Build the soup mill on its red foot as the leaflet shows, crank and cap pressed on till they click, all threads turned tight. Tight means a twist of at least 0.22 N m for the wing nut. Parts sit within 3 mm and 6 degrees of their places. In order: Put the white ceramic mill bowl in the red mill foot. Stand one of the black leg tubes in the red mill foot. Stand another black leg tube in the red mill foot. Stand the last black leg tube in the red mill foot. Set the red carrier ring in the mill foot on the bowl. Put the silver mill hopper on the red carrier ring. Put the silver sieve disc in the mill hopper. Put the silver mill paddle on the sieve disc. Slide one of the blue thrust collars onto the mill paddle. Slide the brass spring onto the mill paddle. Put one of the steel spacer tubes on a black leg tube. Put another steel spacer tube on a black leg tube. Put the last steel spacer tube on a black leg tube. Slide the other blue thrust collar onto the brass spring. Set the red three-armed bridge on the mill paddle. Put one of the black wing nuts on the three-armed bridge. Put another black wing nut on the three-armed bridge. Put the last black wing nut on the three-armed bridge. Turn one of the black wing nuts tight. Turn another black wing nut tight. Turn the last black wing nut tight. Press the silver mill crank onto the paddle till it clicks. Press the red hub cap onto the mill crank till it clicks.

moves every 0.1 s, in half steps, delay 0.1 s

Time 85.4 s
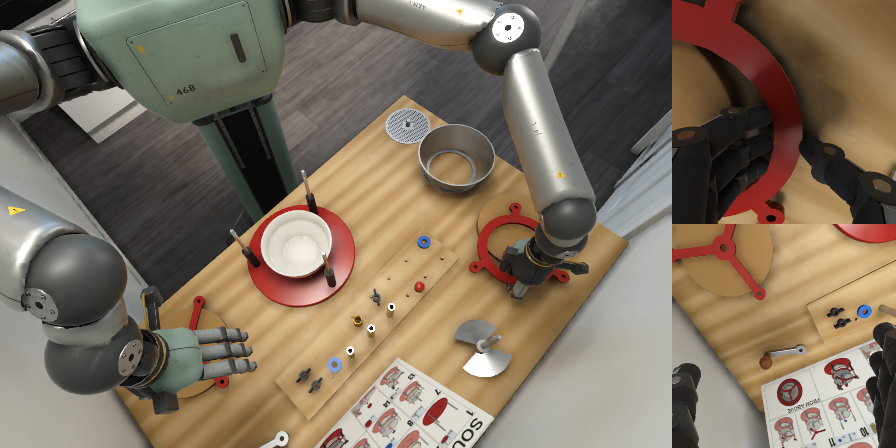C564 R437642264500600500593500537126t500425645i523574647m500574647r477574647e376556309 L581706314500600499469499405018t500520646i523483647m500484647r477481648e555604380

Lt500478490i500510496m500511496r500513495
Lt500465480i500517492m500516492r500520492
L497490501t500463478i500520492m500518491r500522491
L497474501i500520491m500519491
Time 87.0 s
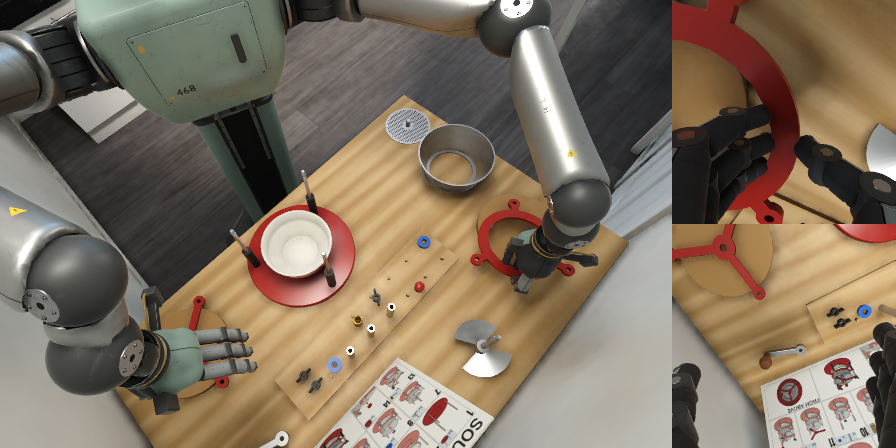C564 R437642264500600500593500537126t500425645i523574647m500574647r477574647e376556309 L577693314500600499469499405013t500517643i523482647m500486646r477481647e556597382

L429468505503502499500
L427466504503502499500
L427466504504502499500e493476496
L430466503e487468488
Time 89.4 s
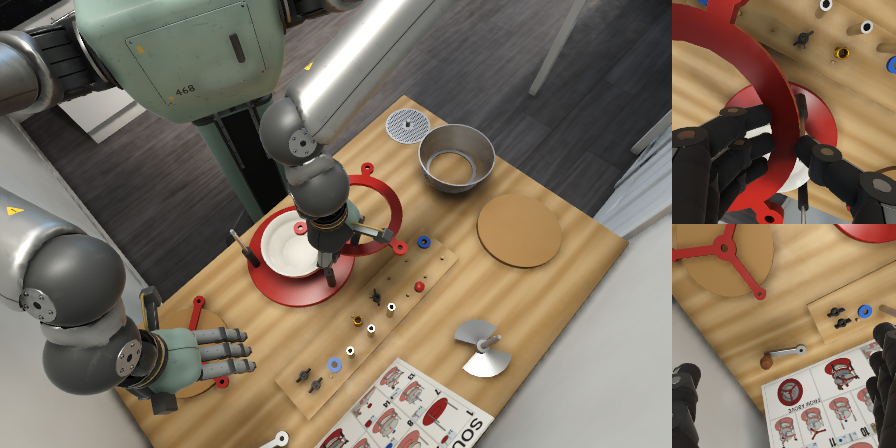C564 R437642264500600500593500537126t500425645i523574647m500574647r477574647e376557309 L483655317504600507459508409013t500517643i523482647m500486646r477482647e526558367

L425486504503502499500e443482476
L423490505e448494473
L425494506503502499500e448500471
L425498504504504499500e446504470
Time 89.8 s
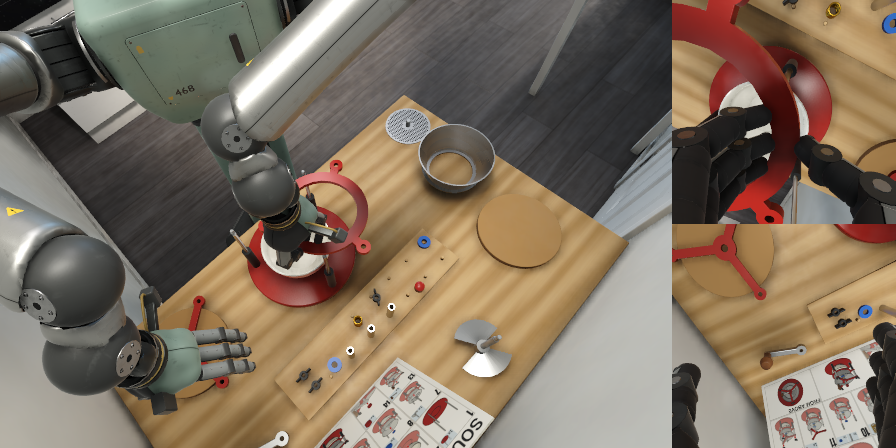C564 R437642264500600500593500537126t500425645i523574647m500574647r477574647e376557309 L467653317504600508458509410013t500517643i523482647m500486646r477482647e514555361

L429500505e448504473
L434498504
L446496504502502501500
L471498505
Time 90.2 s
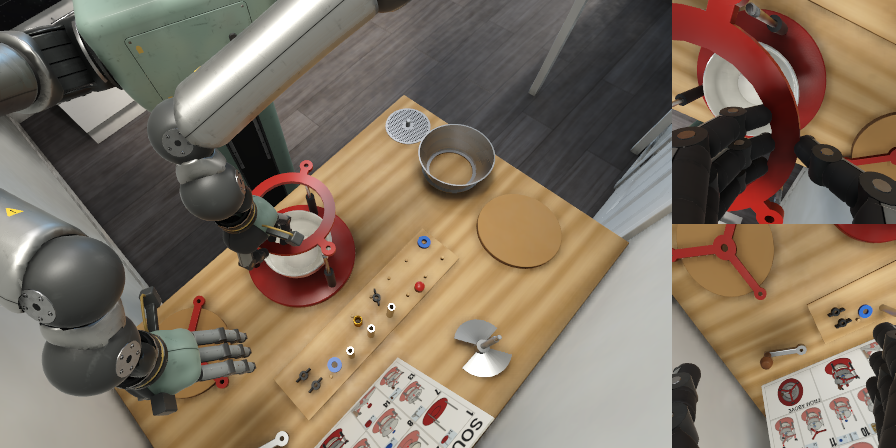C564 R437642264500600500593500537126t500425645i523574647m500574647r477574647e377556309 L454653317505599509456510411013t500517643i523482647m500486646r477482647e506556357

L492498504t500469484i500524488r500525488
hold
hold
L503498503501500498500
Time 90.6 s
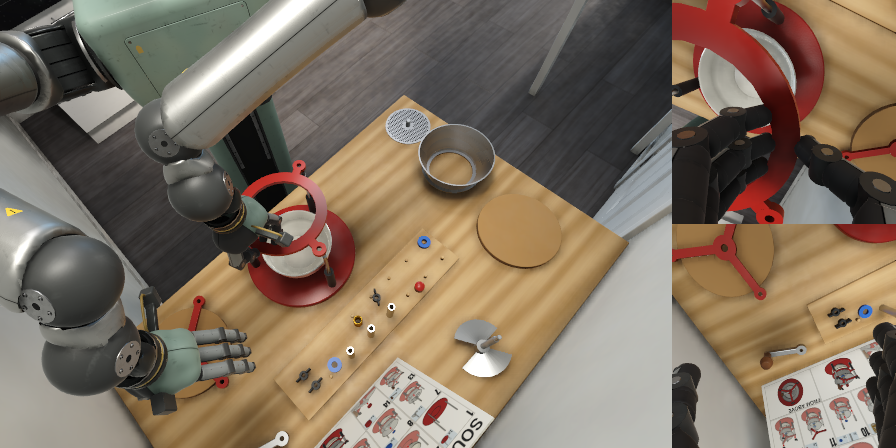C564 R437642264500600500593500537126t500425645i523574647m500574647r477574647e376557309 L451653317504599509456510411013t500517643i523483646m500486646r477482647e503556356

hold
hold
L503502503500500500500
L507506504498500499500
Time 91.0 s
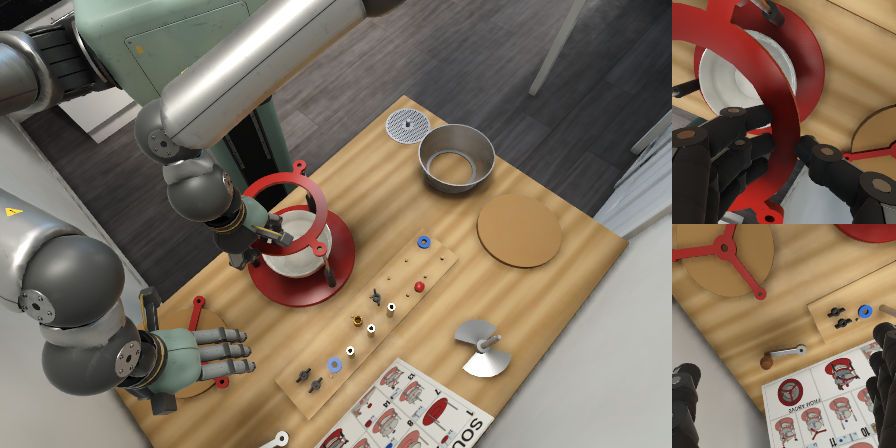C564 R436642264500600500593500537126t500425645i523574647m500574647r477574647e376557309 L451653317505599509456510411013t500517644i523483646m500486646r477482647e503556356

L507508504
L505508506500498500500
L501508504
L499510502500500500500
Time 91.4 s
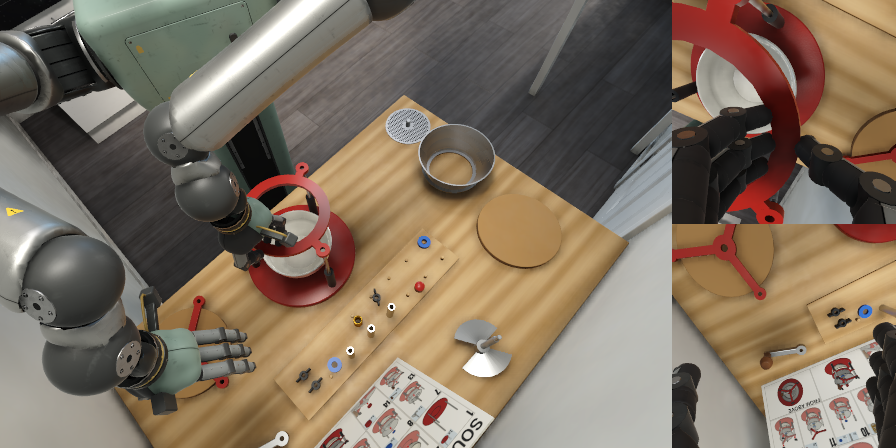C564 R437642264500600500593500537126t500425645i523574647m500574647r477574647e376557309 L453656318505600508457509410013t500517644i523483646m500486646r477482647e505557356

L501510503
L501508504
L501508504
L501508503
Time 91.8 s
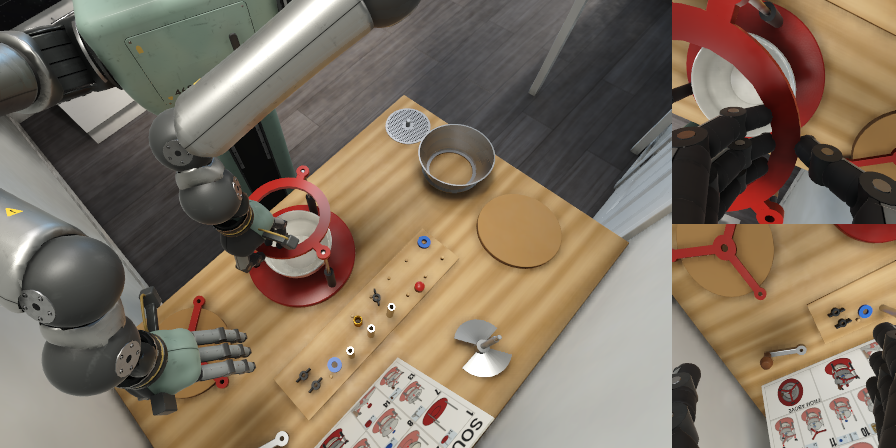C564 R437642264500600500593500537126t500425645i523574647m500574647r477574647e376557309 L453658318504600508456509411013t500517644i523483646m500486646r477482647e505559355

L501508503
L499508502
L499506504
L501502504t500469485i500524488r500525488
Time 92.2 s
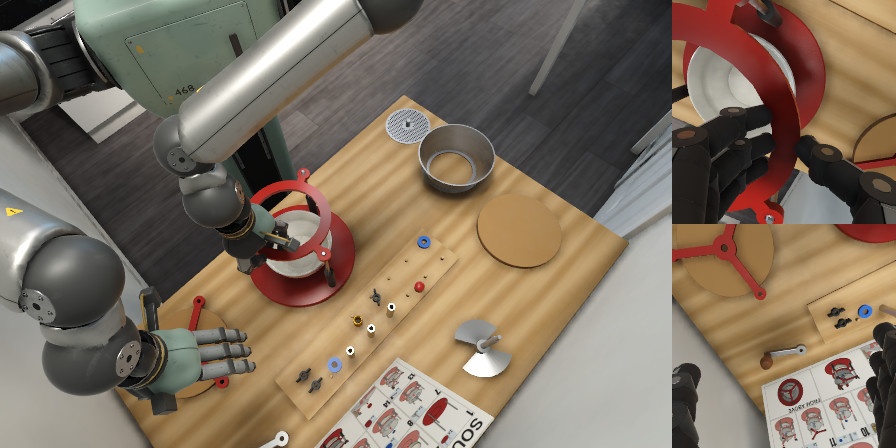C564 R437642264500600500593500537126t500425645i523574647m500574647r477574647e376557309 L452661318504600508456509410013t500517644i523483646m500486646r477482647e505561354

hold
hold
hold
hold
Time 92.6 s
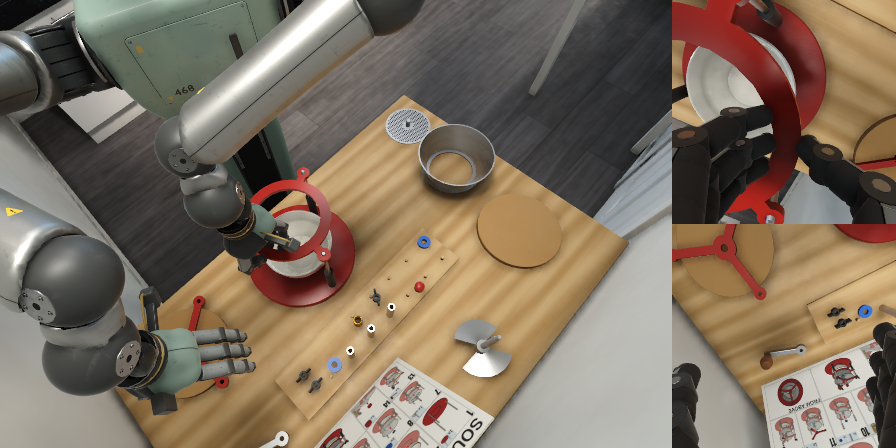C564 R437642264500600500593500537126t500425645i523574647m500574647r477574647e376557309 L453661318504600508456509410013t500518644i523483646m500487646r477482647e505561354

hold
L503498503
hold
hold
L501496503
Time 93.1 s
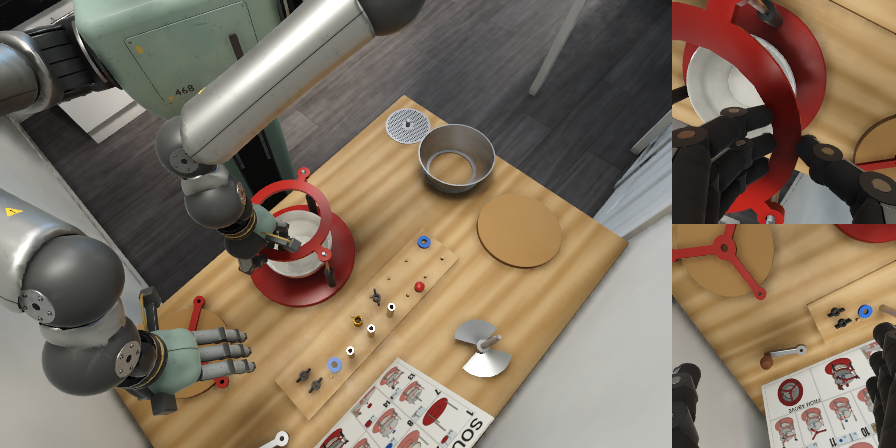C564 R437642264500600500593500537126t500425645i523574647m500574647r477574647e376557309 L453661318504600508456509411013t500518644i523483646m500487646r477483647e505561354

hold
L501498503
L499512504499500502500
L498530506495500503500
L501540504492500504500
L501540504494500505500m500519491
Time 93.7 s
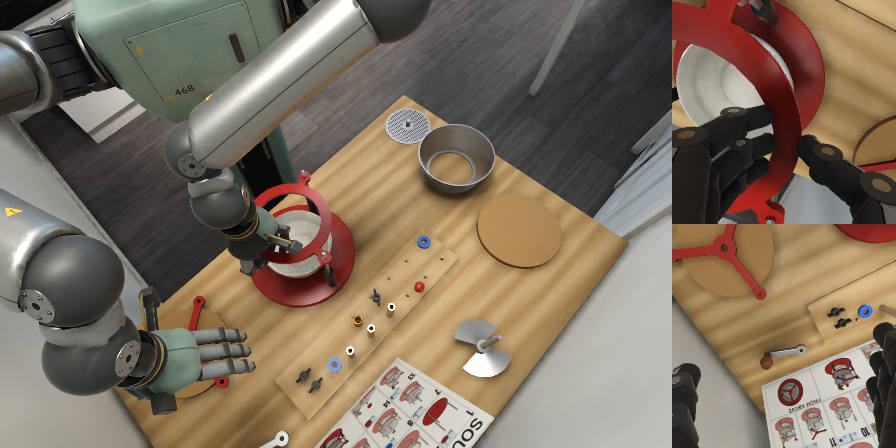C564 R437642264500600500593500537126t500425645i523574647m500574647r477574647e376557309 L453667318502600504456505410013t500518644i523483646m500487646r477483647e508564353

L501542504494500505500
L501542504493500502500
L501540504493500502500
L501540504495500503500
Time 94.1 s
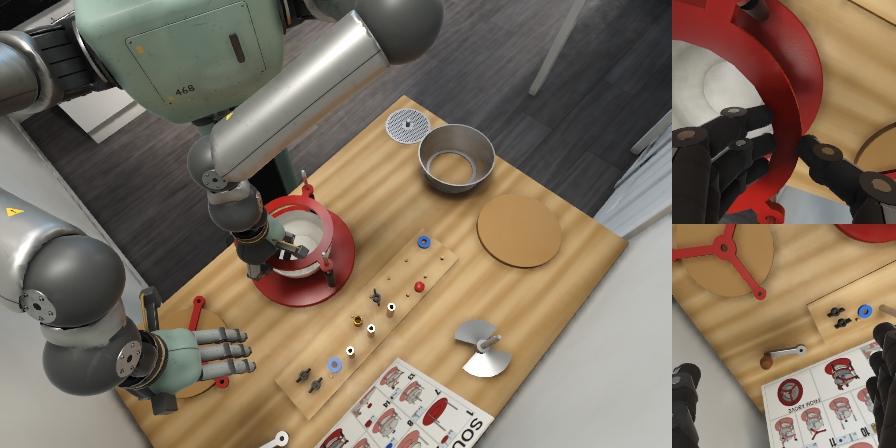C564 R437642264500600500593500537126t500425645i523574647m500574647r477574647e376557309 L453677318500600499456499410013t500518644i523483646m500487646r477483647e510570351

L501538504495500503500e504520493
L501532503495500503500
L501518503
L501504503t500466482m500517492r500523489
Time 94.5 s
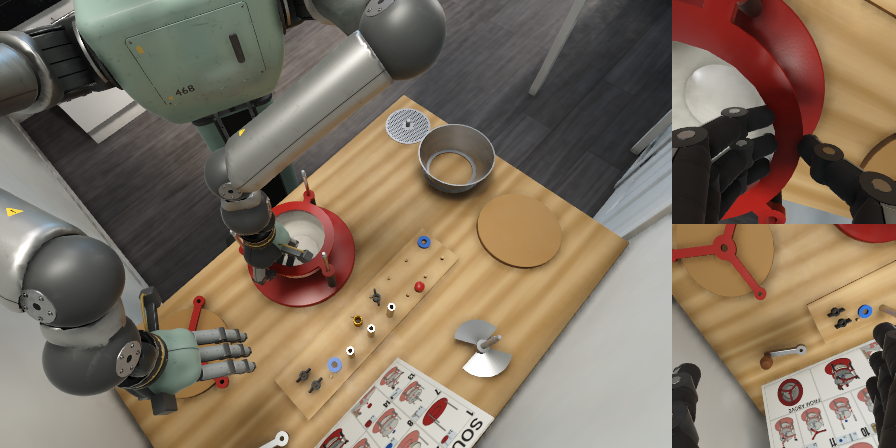C564 R437642264500600500593500537126t500425645i523574647m500574647r477574647e376557309 L453684318498600496456495410013t500519645i523485645m500488645r477484646e511574350

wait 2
L501500503t500480492i500512495m500509496r500513495
Lt500498500i500501500m500501500r500501500
Lt500501500i500499500m500499500r500499500
hold
Lt500500499m500499500
Lt500500499i500499500r500499500
Lt500504500i500496500m500496500r500496500
L499498504t500508499i500490500m500488500r500490500
